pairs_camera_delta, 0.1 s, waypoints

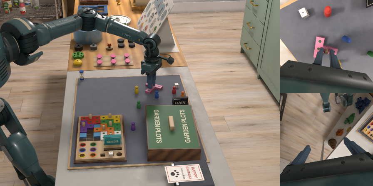R -466 99 1189, 0 85 53, 64 -40 66, 110. L 52 -38 1887, 0 85 52, -48 46 -75, 21. Base. Camera 993, 0 -85 -53

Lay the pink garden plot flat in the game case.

R: position x=+0 y=+0 z=+0 | L: position x=+0 y=+1 z=+1 rotation rx=+0.3 ry=-0.3 rz=+0.4 | base forward=+0 left=+0 turn_left=+0.0
